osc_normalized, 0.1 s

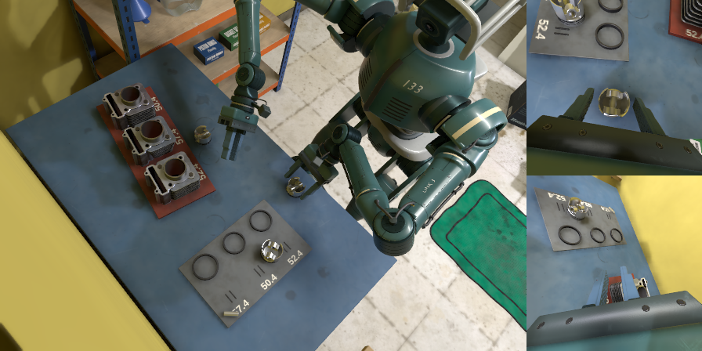R 528 -77 951, 58 58 -57, 70 -1 71, 22. L 364 41 837, 58 1 -82, 3 -100 1, 70. Base. Camera 834 380 1866, -34 -35 -87, -85 51 13

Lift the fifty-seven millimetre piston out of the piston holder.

[0.001, 0.034, -0.006, 0.003, 0.031, -0.028, 0.54, 0.024, -0.010, 0.050, 0.000, -0.003, -0.010, -0.28, 0.000, 0.000, 0.000]
